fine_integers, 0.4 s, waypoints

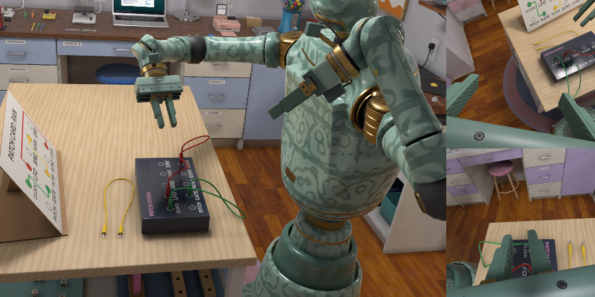R 509 -6 1063, -7 82 -57, 100 8 0, 21. L 360 287 1227, 63 -26 -73, -62 -74 -26, 110. Base. Camera 787 1069 1604, -33 -82 -48, -94 32 10
50891,-628,106309,-15612,-16984,-8132,2066,35990,28657,122683,26954,-11323,11482,11000,0,0,0

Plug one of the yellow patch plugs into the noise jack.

51104,-195,106290,-15619,-16953,-8093,2066,36096,29291,122383,26909,-11298,11494,11000,734,8446,489
